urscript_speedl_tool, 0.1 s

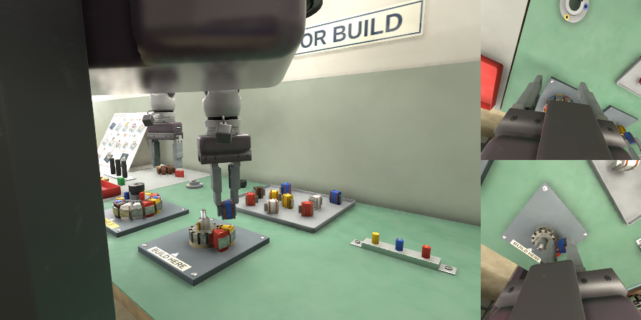R -32 165 536, 1 100 0, 97 -1 26, 23. L -226 149 844, 0 100 0, 91 0 -41, 71. Base. Camera 259, 0 17 99, 100 2 0

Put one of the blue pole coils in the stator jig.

speedl(in_tool([0.000, 0.000, 0.000, 0.00, 0.00, 0.00]), a=5) # right
rq_move(217) # right
speedl(in_tool([0.000, 0.000, 0.000, 0.00, 0.00, 0.00]), a=5) # left
rq_move(62) # left
set_base([0.000, 0.000, 0.00])
